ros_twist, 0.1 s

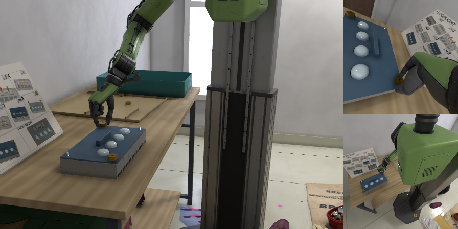R 283 -387 69, 1 -1 -100, 93 -38 1, 14, tips 13 28 125, 15 68 126, 7 45 69, -10 42 62. Base. Camera 1269 363 461, -86 -42 -28, -44 90 2

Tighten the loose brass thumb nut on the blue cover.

twist: {linear: {x: -0.002, y: 0.006, z: -0.003}, angular: {x: 0.00, y: 0.00, z: 0.00}}
gripper: {position: 0.017}
thumb: {thumb_x: -0.047, thumb_y: 0.005, thumb_z: 0.001}
index: {index_x: 0.047, index_y: -0.007, index_z: 0.001}
middle: {middle_x: 0.000, middle_y: 0.000, middle_z: 0.000}
ring: {ring_x: 0.000, ring_y: 0.000, ring_z: 0.000}
cmd_vel: {linear: {x: 0.000, y: 0.000}, angular: {z: 0.00}}
